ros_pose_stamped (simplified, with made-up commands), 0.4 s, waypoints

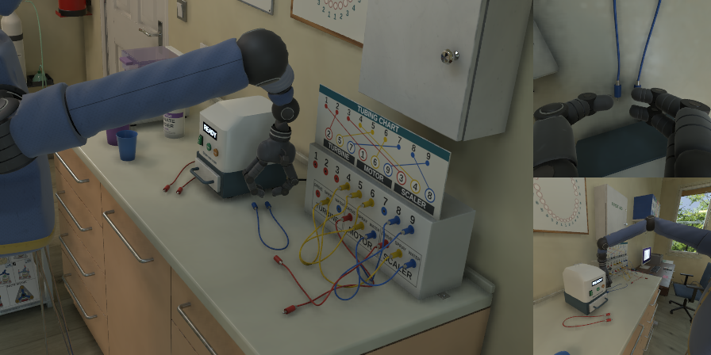R 774 10 943, -14 2 -99, -98 12 14, 24, tips 0 -24 159, 15 22 160, -15 23 161. Base. Camera 79 -1747 1909, 33 84 -44, 94 -34 5
pose: {position: {x: 0.7741, y: 0.0097, z: 0.9427}, orientation: {x: 0.663, y: -0.745, z: -0.055, w: 0.047}}
gripper: {position: 0.0244}
thumb: {thumb_x: 0.0000, thumb_y: -0.0244, thumb_z: 0.1586}
index: {index_x: 0.0152, index_y: 0.0224, index_z: 0.1602}
middle: {middle_x: -0.0152, middle_y: 0.0226, middle_z: 0.1605}
base: {forward: 0.0000, left: 0.0000, turn_left: 0.000}

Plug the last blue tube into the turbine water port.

pose: {position: {x: 0.7743, y: 0.0097, z: 0.9404}, orientation: {x: 0.663, y: -0.746, z: -0.055, w: 0.046}}
thumb: {thumb_x: 0.0000, thumb_y: -0.0243, thumb_z: 0.1586}
index: {index_x: 0.0152, index_y: 0.0225, index_z: 0.1601}
middle: {middle_x: -0.0152, middle_y: 0.0227, middle_z: 0.1605}
base: {forward: 0.0000, left: -0.0001, turn_left: 0.000}
